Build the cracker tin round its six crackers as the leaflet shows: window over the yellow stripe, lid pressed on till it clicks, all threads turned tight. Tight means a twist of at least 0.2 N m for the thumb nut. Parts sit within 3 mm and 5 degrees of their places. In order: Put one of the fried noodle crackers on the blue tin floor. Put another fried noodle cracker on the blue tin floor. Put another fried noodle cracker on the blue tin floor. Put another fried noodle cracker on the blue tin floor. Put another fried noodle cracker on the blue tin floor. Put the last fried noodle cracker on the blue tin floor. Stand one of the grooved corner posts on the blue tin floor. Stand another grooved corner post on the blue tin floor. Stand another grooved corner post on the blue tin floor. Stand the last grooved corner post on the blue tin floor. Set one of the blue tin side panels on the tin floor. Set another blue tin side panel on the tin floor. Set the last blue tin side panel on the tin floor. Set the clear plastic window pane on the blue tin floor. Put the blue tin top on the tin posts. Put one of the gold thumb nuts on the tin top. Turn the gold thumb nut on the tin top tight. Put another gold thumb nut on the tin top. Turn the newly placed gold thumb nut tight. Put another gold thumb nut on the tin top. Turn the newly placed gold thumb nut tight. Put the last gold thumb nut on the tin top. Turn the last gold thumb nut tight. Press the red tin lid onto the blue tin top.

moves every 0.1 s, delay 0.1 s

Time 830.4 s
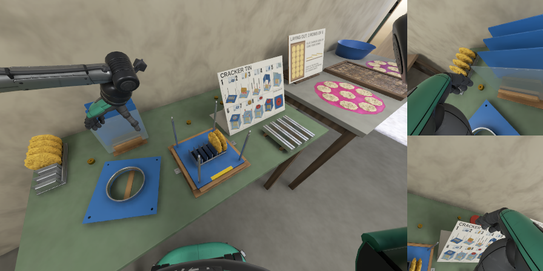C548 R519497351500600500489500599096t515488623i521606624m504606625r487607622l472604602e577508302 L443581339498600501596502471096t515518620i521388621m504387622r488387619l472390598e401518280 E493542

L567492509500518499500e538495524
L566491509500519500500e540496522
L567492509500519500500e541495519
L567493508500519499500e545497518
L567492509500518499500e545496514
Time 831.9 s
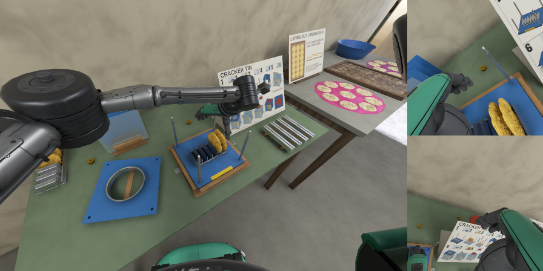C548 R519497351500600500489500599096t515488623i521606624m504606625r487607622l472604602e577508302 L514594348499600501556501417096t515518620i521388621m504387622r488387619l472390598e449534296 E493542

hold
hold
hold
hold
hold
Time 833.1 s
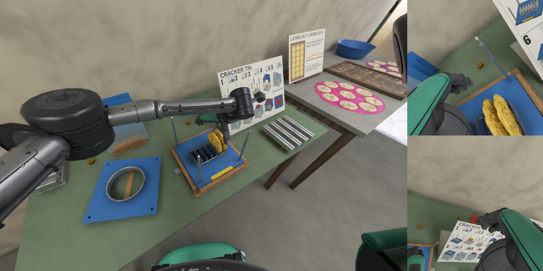C548 R519497351500600500489500599096t515488623i521606624m504606625r487607622l472604602e577508302 L513602348500600501556501417096t515518620i521388621m504387622r488387619l472390598e448545295 E493542

L500531500e502526494
L500528500e503520495
L499522500e502515495
L500512499e501510496
L500504500
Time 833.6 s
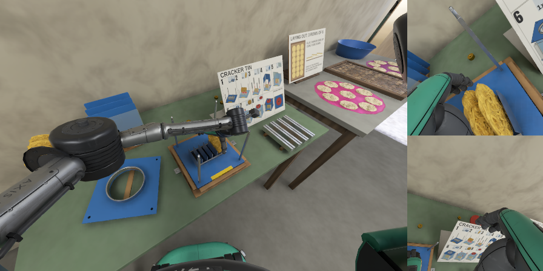C548 R519497351500600500489500599096t515488623i521606624m504606625r487607622l472604602e577508302 L513616348499600501555501417096t515518620i521388621m504387622r488387619l472390598e449554292 E493542

L500500500
hold
hold
Lt500496503i500507503m500506503r500506503l500506504
Lt500490504i500512504m500512503r500512503l500510507
Lt500488504i500512503m500513502r500513502l500510506
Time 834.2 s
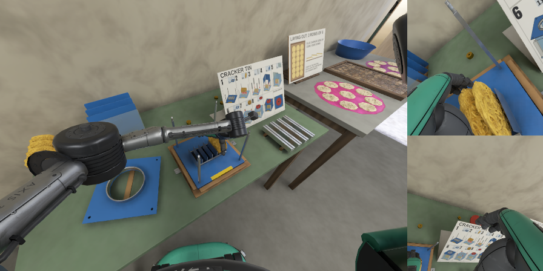C548 R519497351500600500489500599096t515488623i521606624m504606625r487607622l472604602e577508302 L513616348500600501555501417096t515515622i521394624m504393624r488393621l472395602e449555292 E493542

Lt500488503i500508502m500511501r500507501l500507504
Lt500504499i500503501r500506500l500504502
Lt500503499i500506502m500500501r500506500l500504502
Lt500498500i500509502m500499500
Lt500489502m500501500r500503500
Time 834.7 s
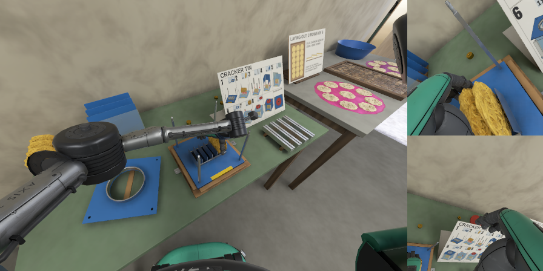C548 R519497351500600500489500599096t515488623i521606624m504606625r487607622l472604602e577508302 L513616348500600501555501417096t515512622i521401625m504402626r488406621l472405607e449555292 E493542

Lt500487503
Lt500486504i499513501m500507500r500503500l500502501
Li499515501r500506500l500506502
hold
Lt501486504
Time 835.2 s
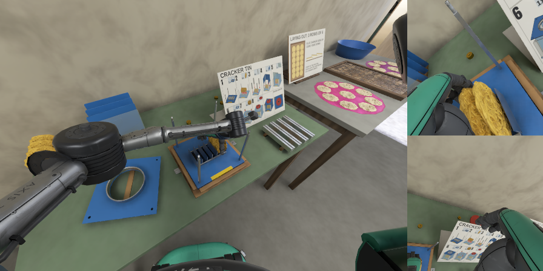C548 R519497351500600500489500599096t515488623i521606624m504606625r487607622l472604602e577508302 L513616348500600501555501417092t515511623i521400624m504409626r488412621l472411609e449555292 E493542

hold
L500499500
L500498500
L500495500
L500491500
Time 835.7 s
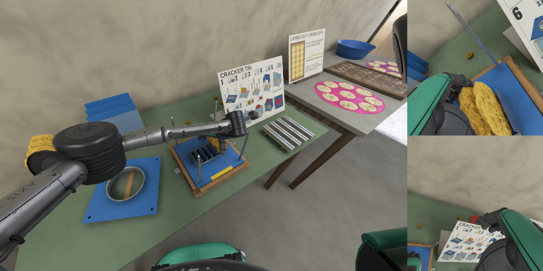C548 R519497351500600500489500599096t515488623i521606624m504606625r487607622l472604602e577508302 L514615348500600501555501417092t515510624i521398624m504409626r488412621l472411609e449554292 E493542

L500491500
hold
hold
Lt502487503
hold
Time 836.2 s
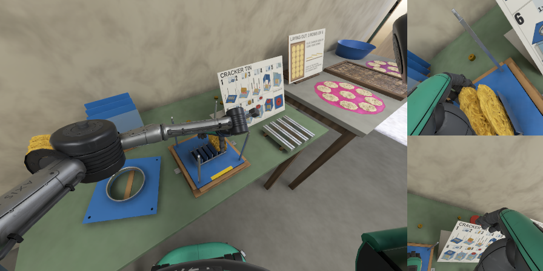C548 R519497351500600500489500599096t515488623i521606624m504606625r487607622l472604602e577508302 L513613348500600501555501417091t515510624i521398624m504409626r488412621l472411609e449553293 E493542

hold
hold
L501499499
hold
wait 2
L502500498499499502500
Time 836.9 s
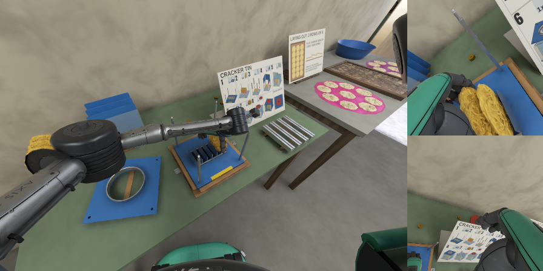C548 R519497351500600500489500599096t515488623i521606624m504606625r487607622l472604602e577508302 L514613348500600501555501417091t516510624i521399624m504409626r488412621l472411609e449553293 E493542

L503501497497499504500
L503503497497500504500
L502505499
L500507499500500501500
L500507500
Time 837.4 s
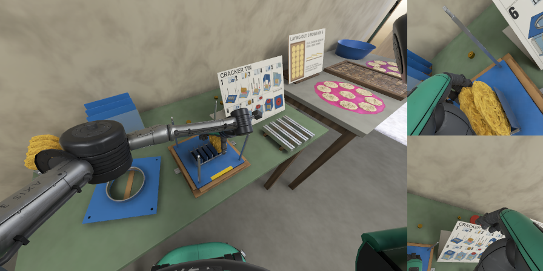C548 R519497351500600500489500599096t515488623i521606624m504606625r487607622l472604602e577508302 L515616347495600498556501417091t516510624i521399624m504409626r488412621l472411609e453554292 E493542

hold
L500501500
hold
Lt500489503i499517502
hold
Lt500494502i500508502
Lt500498501i501500500
Lt501499500i500499500m500499500r500499500l500499500
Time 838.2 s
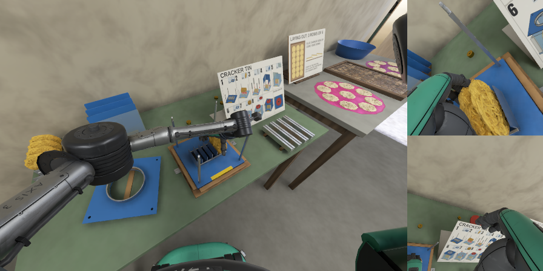C548 R519497351500600500489500599096t515488623i521606624m504606625r487607622l472604602e577508302 L515616347495600498556501417094t515512623i522398624m504409626r488412621l472411609e453554292 E493542

Lt501500499i500499500m500498500r500498500
Lt501500499i499499500m500497500r500497500l500499500
Lt502503498i500498500m500496500r500496500l500497499
Lt499509496i500491498m500487500r500487500l500490495
Lt496510495i500491497m500481497r500484499l500487494
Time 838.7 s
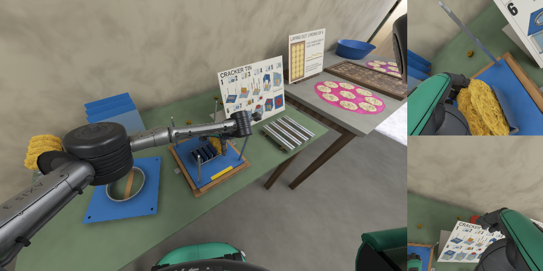C548 R519497351500600500489500599096t515488623i521606624m504606625r487607622l472604602e577508302 L515616347495600498556501417096t517516621i521392623m504403626r488406622l472407608e453554292 E493542

Lt498507496i500495497m500485496r500483497l500487493
Lt500502499i500500499r500488497l500490494
Lt503498501i500499499l500495497
Lt503497502i500498498l500496497
L500495500t502497502i500497498l499496497
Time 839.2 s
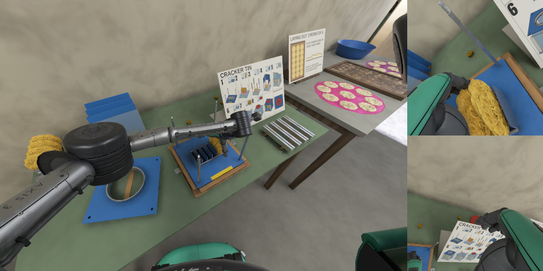C548 R519497351500600500489500599096t515488623i521606624m504606625r487607622l472604602e577508302 L515616347495600498556501417096t517520619i521392623m504388622r488387619l473394601e453554292 E493542

L499486501t499498501l499496497
L499470501
L499453501e494478507
L500440500t499500500e494468508
L500432500e496457508
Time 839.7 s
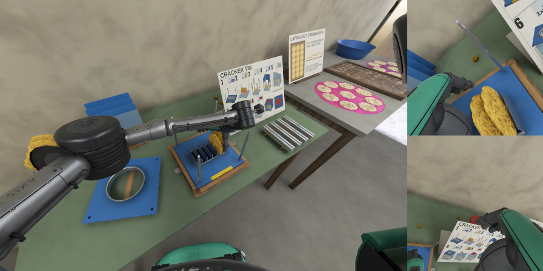C548 R519497351500600500489500599096t515488623i521606624m504606625r487607622l472604602e577508302 L514603347495600499556502417096t516518620i521392623m504388622r488387619l473394601e451546294 E493542

L494431499500498500500l499496497e493450507
L482435497500495500500e484445504
L464452495500490500500e473448500
L446476493500485500500e459459495
L434499491500482500500l499496497e452473492
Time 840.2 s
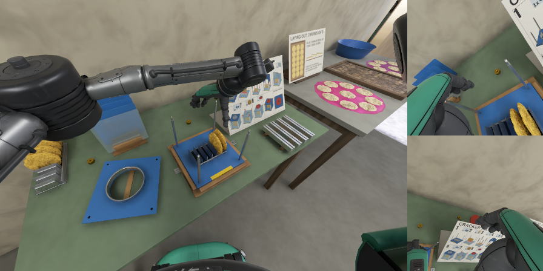C548 R519497351500600500489500599096t515488623i521606624m504606625r487607622l472604602e576508302 L505574346495600499563503423096t515518620i521392623m504388622r488387619l472393600e440522296 E493542

L429510490500481500500e452478489
L429513491500481500500e453479485
L429514491500480500500e457481483
L430515490500480500500e457490482
L430514490500480500500e458500481
